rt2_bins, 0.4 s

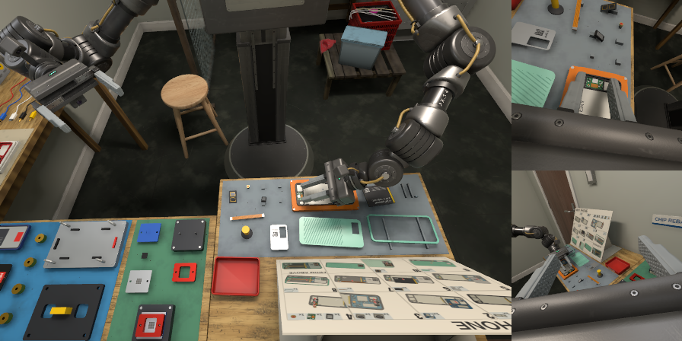R 498 -366 345, 65 76 -7, 76 -65 2, 110. L 569 75 39, -5 -81 -58, -100 6 1, 32. Camera 874 -42 675, -52 -3 -85, 5 100 -6

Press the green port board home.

0 128 128 128 128 128 128 0 128 121 128 128 128 128 255
